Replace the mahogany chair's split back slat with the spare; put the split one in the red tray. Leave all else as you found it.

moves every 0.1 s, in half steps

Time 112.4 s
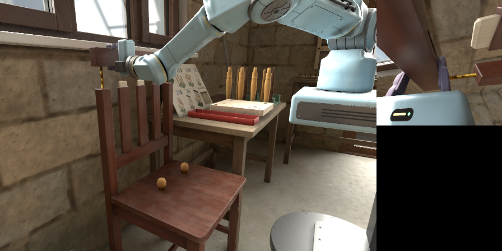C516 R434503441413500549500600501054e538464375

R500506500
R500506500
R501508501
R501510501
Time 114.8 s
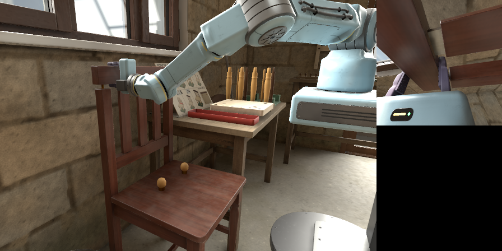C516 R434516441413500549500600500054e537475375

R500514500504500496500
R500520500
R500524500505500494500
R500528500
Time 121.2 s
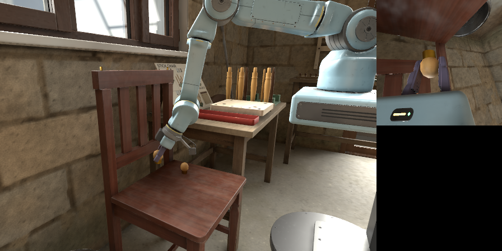C516 R472577429450587494511500401031e521457434

R485394484500490500500
R484394485500490500500
R485394484500490500500
R486396485501492499500
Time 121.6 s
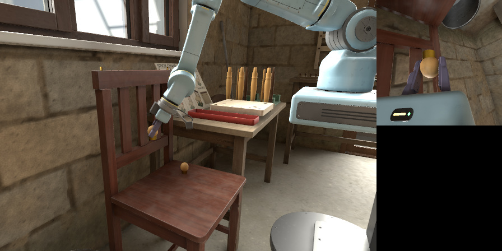C516 R469554426451587491518500402031e526438435

R486396485500492500500
R485394484500492500500
R487396488500492500500
R486396485499492499500
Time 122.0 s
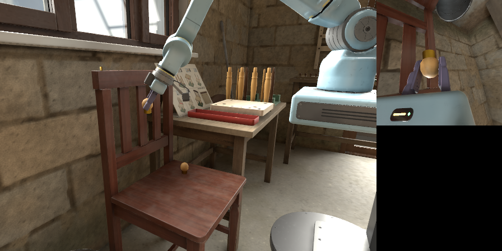C516 R466531423451587488524500403031e535421437

R487396488500492500500
R487396488500492500500
R485394487500490500500
R475400491500482500500
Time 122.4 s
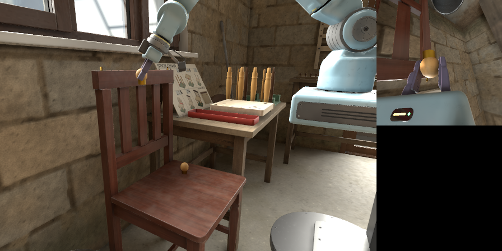C516 R462509420453587485532501405031e544409441

R461408495500474500500
R442430505500460500500
R427452510500448500500
R426474517499448499500
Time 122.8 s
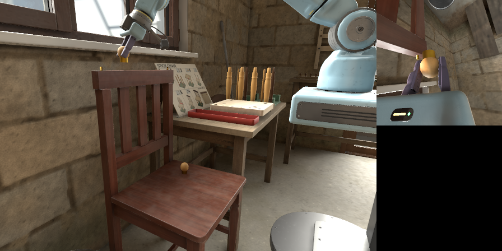C516 R449494421460587471560501420031e543414455

R434494516499454499500
R441506515500456500500
R447510514500460500500
R453508514500464500500
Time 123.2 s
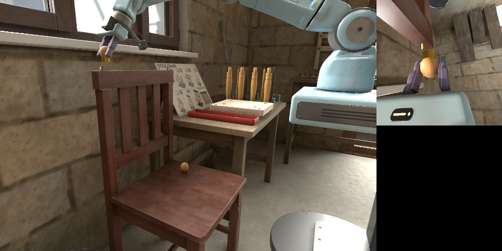C516 R437495424472587459582500442031e532434459

R468506509500476500500
hold
hold
hold
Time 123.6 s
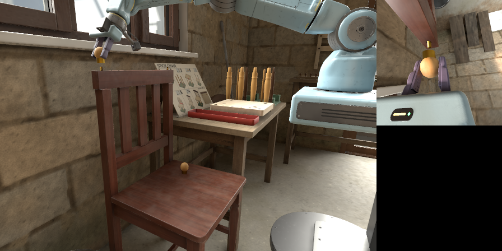C516 R434496425475587457586500449031e528442456

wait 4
R500502500
R501504499
R501508499
R500508500
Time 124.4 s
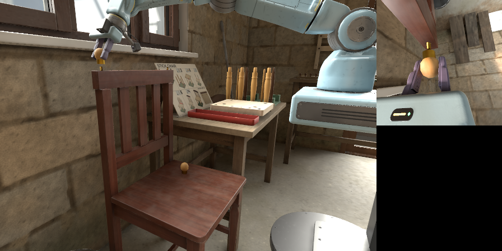C516 R434497425475587457586500449031e528442456

R500510500
R500510500
R500510500
R500510500
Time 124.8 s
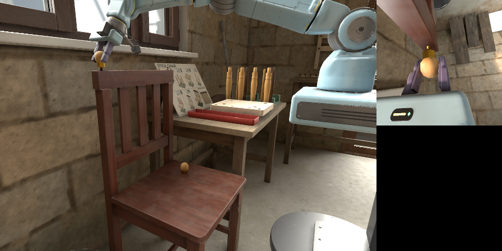C516 R434499425475587457586500448031e527443456

R500510500
R500508500
R501508501
R500500500
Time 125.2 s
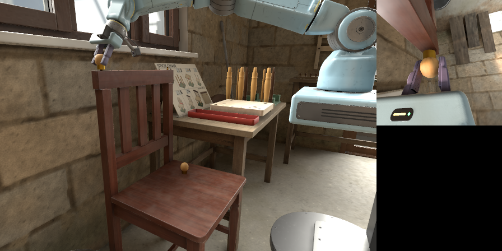C516 R434501425475587457586500448031e527444457

hold
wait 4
R501500501500502500500
R499498501501518501500
R494498500501538501500
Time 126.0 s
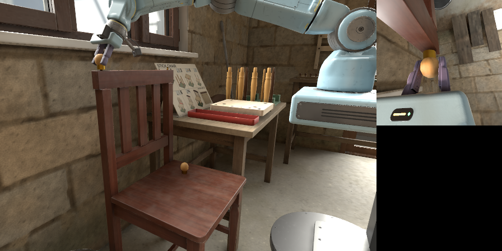C516 R434501425471587460581500441031e528443457

R493498499499558501500e517440478
R490496499500568503500e517430448
R490496499501574501500e513438428
R489496501500576500500
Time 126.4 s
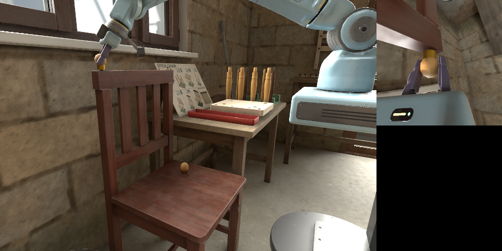C516 R431501424455587479542500409031e531431448

R490496502500578500500
R489494503500578500500
R490494505500580500500
R491494508500584500500
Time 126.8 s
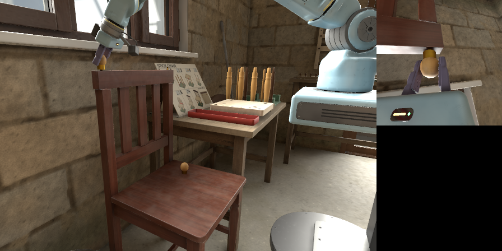C516 R429501425451587508485500401031e531428428

R491494508500588500500
R492494506500580503500
R496492504500562503511
R496492502500538503500
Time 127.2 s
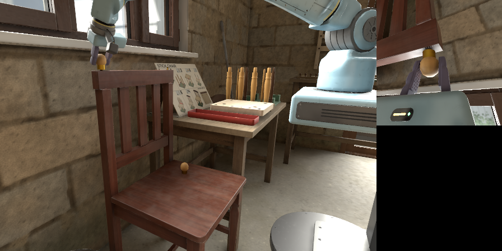C516 R428500427462587531437500422038e528439413

R496496499
R497504495504490496500
R502504491508466488500
R507504493514442481500
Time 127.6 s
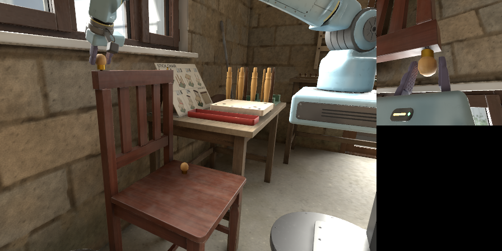C516 R428501425462588530448507415043e527441413

R512506495523420475500
R515506495524406473500
R517504496524406473500
R516504501524408473500
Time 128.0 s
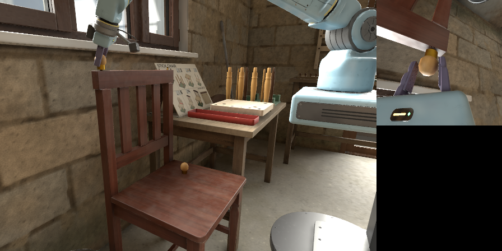C516 R431502424463591520516527405043e529435419

R516504503524410476500
R516502509523410477500
R515500510521410479500
R511502512523410480500
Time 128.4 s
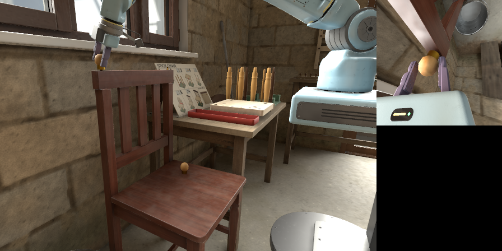C516 R434502426468594511575533442043e529432428

R509500514523412480500
R506500514522412482500
R505500515522412485500
R501498517522412485500e493520534
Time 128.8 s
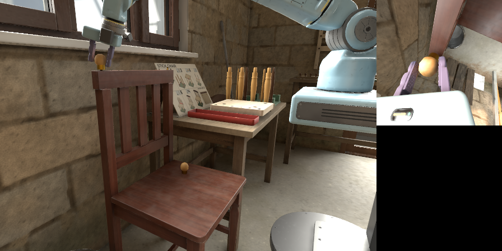C516 R435502429473596507596526506043e528433434

R498498514522414485500e491530540
R497498516520412486500e488536543
R495498514521414489500e489536536
R492498512521416489500e489542525
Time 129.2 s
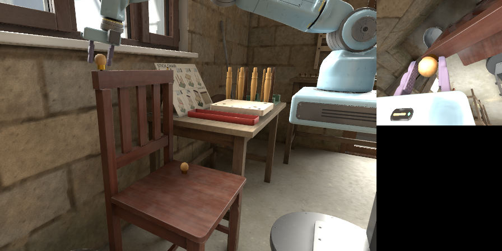C516 R434501432478597507574512566043e526441443

R491498508516428491500e488538508
R490498505514442494485
R493498499508464497500
R496500496503490500500
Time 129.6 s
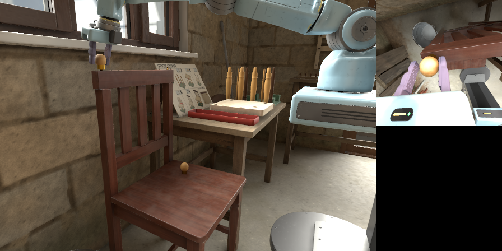C516 R433501433479598507546504589043e524446443

R500500497494520500500
R505500494489544501500
R508502491482570500500
R509502487476590500500e500490482
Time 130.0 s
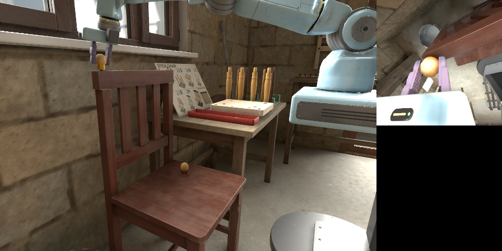C516 R434501432482598505577511563033e524447442

R508502485475600501492e503482473
R505502483475602501500e504484469
R500500482472602502500e504490474
R498500482472602504500
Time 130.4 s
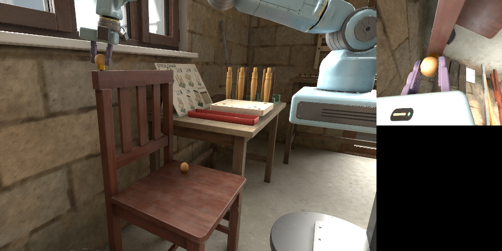C516 R435502429485599499598515490032e524445435

R495500482473600503500
R491498484475598501500
R488498484475598501500
R485496487475598501500
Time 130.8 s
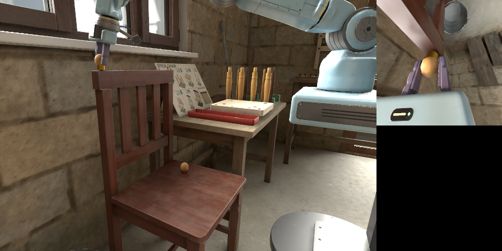C516 R434502426481598494564508424032e524443434

R485496490475594501504
R483494492475596501500
R483494495472596502500
R483496498472596502500
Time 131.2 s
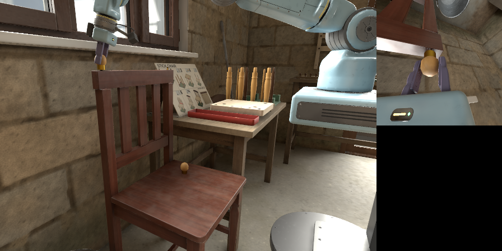C516 R431501424476597493498493400032e524443432

R483496501472596502500
R485498505470596500500
R486498506469596502490
R486498509470596503500
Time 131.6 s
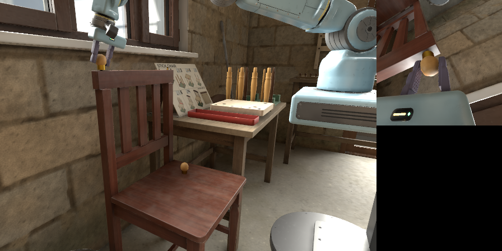C516 R428500426472596495433477429033e524445430

R489498512472598504500
R491498513471598506500
R494498513471598506500
R498498514472598504500
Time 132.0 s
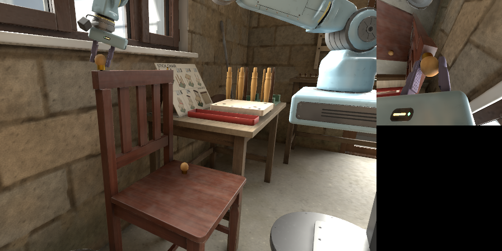C516 R427500429469595500405469497033e524445428

R501500514473598503500
R502500513473600503500
R505500512473600503500
R508502509473600500500
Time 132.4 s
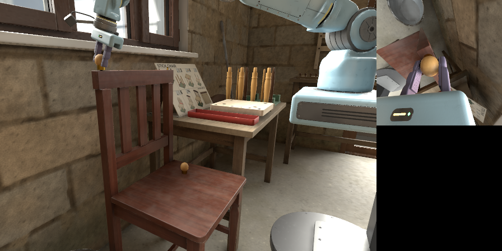C516 R428500432469595506431473567033e524444425

R512502508472602499500
R513504504470604500500
R514504502470604500500
R511504499474586499500
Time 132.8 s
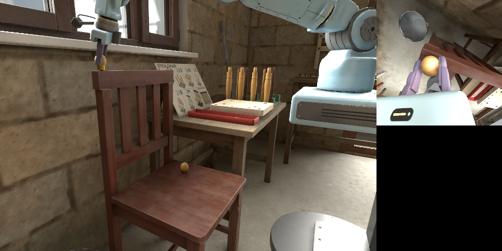C516 R431501433475597509497490599032e524445422

R510504498480566501500
R504504498489540501500
R501504499
R500504497497502500504
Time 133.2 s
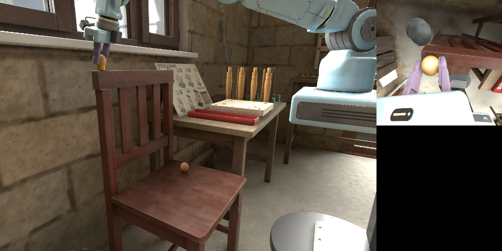C516 R432501433477597508521497598032e524445422

hold
hold
hold
hold
R500504500500498500511
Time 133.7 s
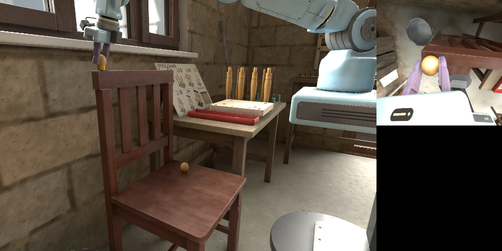C516 R432501433477597508521497598034e524445422

R499504501500494500500
R496500504506476500500
R493498505511454499500
R487496502518426500500
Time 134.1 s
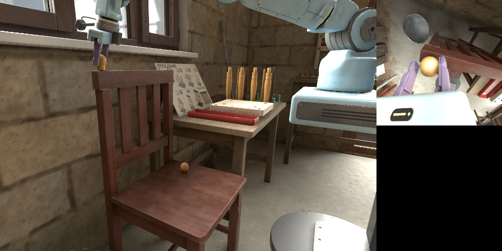C516 R431501434475597507497491600043e524445423

R483494498524408500500
R481494494527400500500
R484496491527398500500
R488498489525400499500
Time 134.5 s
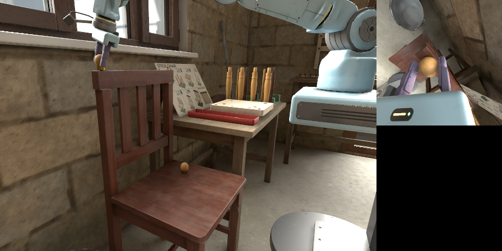C516 R427500432470595505431474567043e524446425

R489498485525402499500
R492500482524402500500
R496498483524404500500
R501498484524404500500
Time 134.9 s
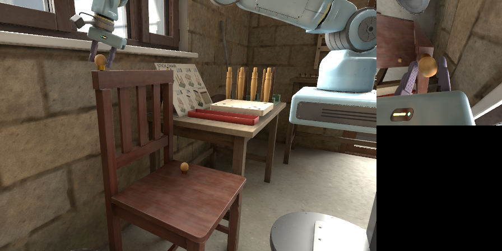C516 R426499429468595499405468499043e523446428

R503500481524404500500
R505502483524404500500
R508502485527404500500
R512504487527404500500
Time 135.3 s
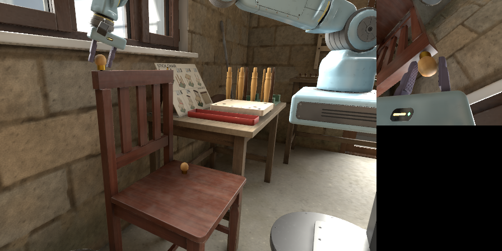C516 R427500425470595494432474432043e524446429

R515502486524404500500
R516504491524402500500
R517506496525402499500
R517506499525402499500
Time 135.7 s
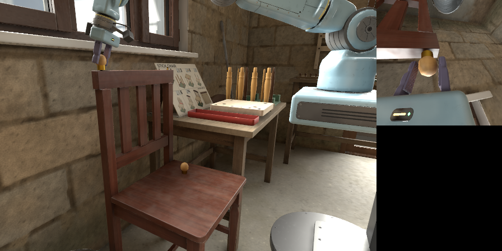C516 R430501423476597491496490401043e524444431

R516506501524402500500
R517504505526402501500
R517502508526404501500
R513502512525404499500
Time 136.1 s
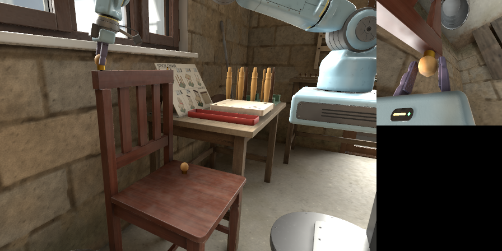C516 R434501424481598493564507423043e525442433

R511504515525400499500
R509504516527398500500
R508500518526398501500
R502500518527398500500
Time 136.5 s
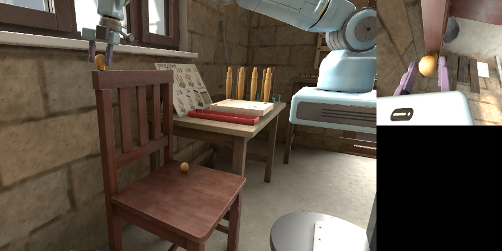C516 R436502428483599499598516491043e525441435

R498502520525398499500
R495500517525400499500
R492498517526400501500
R490498515526402501500
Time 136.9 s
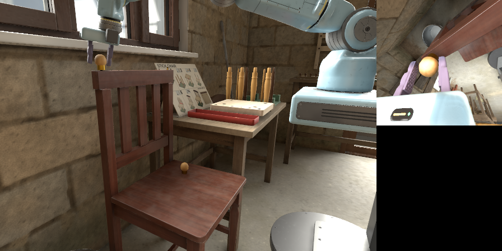C516 R435502432481598505577511563043e525442436

R491498510521416500500
R490498505517436499485
R492498500510462498500
R496500496503488500500
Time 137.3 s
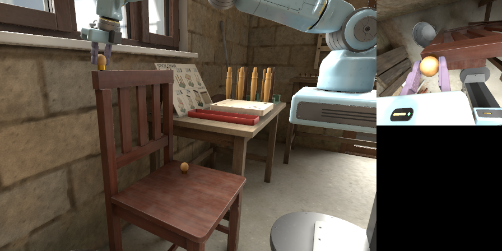C516 R433501433480598507546503589033e524444437

R501502496496516502500
R504502496489542501492
R507502493482570500500
R508502488475590501500
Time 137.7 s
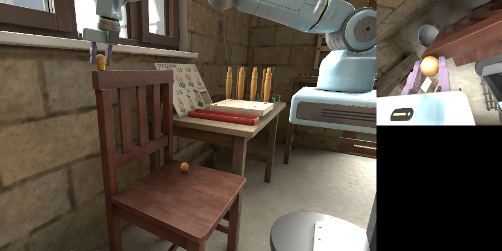C516 R434502432483598507576509565032e524444435

R508502485472600502500
R503502484470602503500
R501500484472602504500
R496500483473600506500
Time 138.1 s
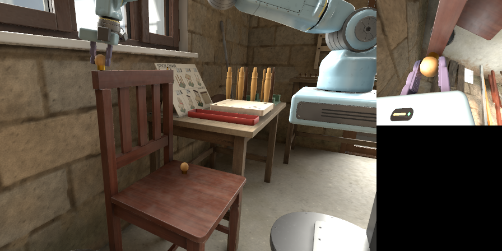C516 R435502428485599500599515492033e524445434

R495498485475598504500
R492498485475596504500
R491496486475598501500
R487496488475596501500
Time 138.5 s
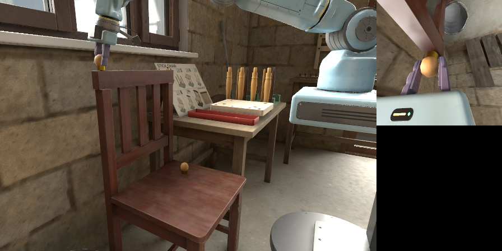C516 R434502426482598494567508427033e524443433

R485496490475596501500
R485494492473596500500
R484496497473596500500
R484496499473596500500
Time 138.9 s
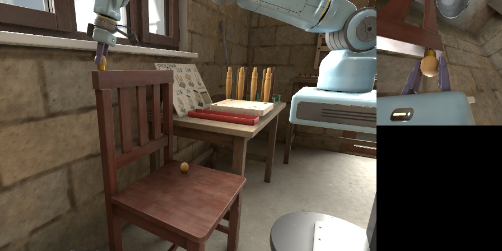C516 R431501424476597493502493400032e524443431

R485496502472596502500
R485496502470598500500
R486496506469598502500
R488496508469596502500
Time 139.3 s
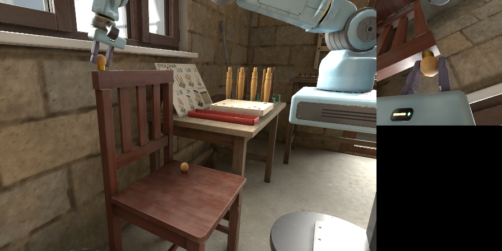C516 R428500426471596496435477427033e524444429

R491496510470596503500
R492498512470598503500
R494498513472598504500
R496498513472598504500
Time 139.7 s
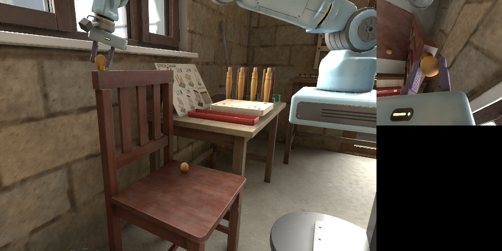C516 R427500429469595500405469494033e524446427

R499498513475598504500
R502500513473598503500
R505500512473600503500
R508502509472602502500
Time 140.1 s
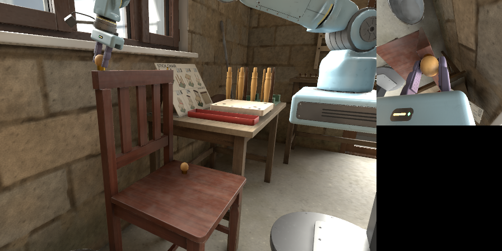C516 R428500432469595505428473564033e524444425

R510502506473602500500
R513502504472602499500
R514504502470604500500
R513504501473592500500
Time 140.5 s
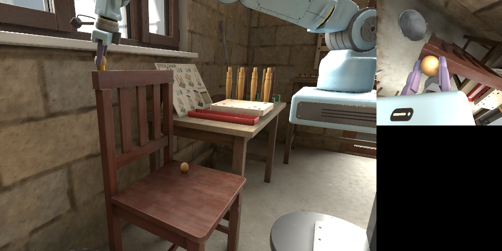C516 R430501433475596509493489599033e524445422

R510504498479570500500
R505504497487544499500
R503504497494518500500
R500504497497504500500
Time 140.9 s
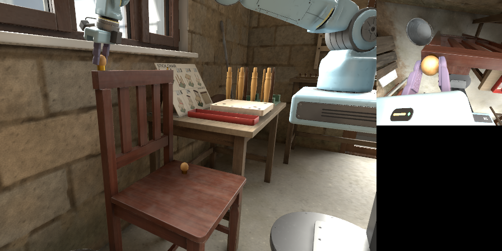C516 R432501433477597508521497598032e524446421

R499504499497500500504
R499504499499500499511
R500504500
R500502500500498500500
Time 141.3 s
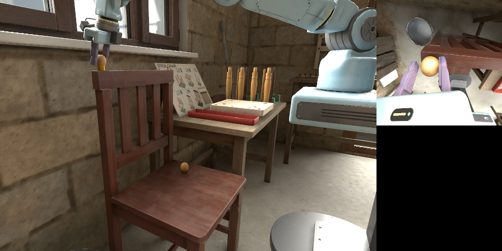C516 R432501433478597508521497598043e524446421

R499500501504484501500
R495498503508464500500
R489498503516438501500
R483496501521414500500
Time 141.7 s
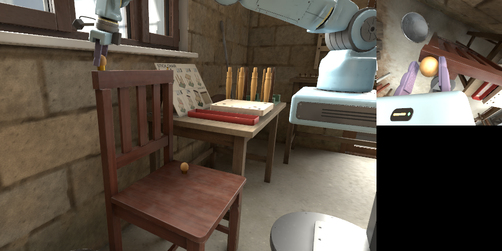C516 R430501433474596507486489598043e524446422

R483494495525400499500
R484496494527398500500
R487498488526400501500
R489496485524402500500
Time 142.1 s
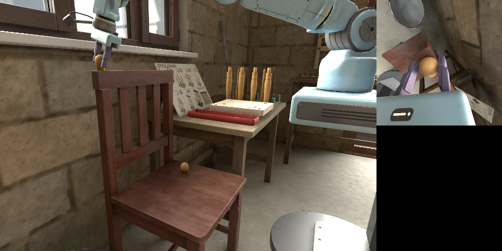C516 R427500431469595504424473559043e524446425

R491498486525404499500
R495500485525402499500
R498500482524402500500
R502500483524404500500
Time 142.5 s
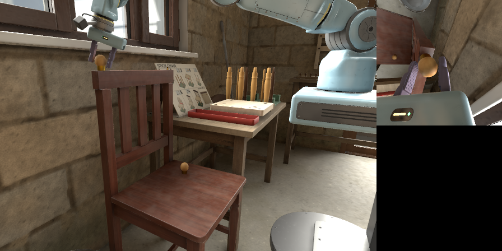C516 R426500428468595498406468488043e523447427

R505502483526404501500
R508502483526404501500
R510500485525404499500
R513504488525402499500
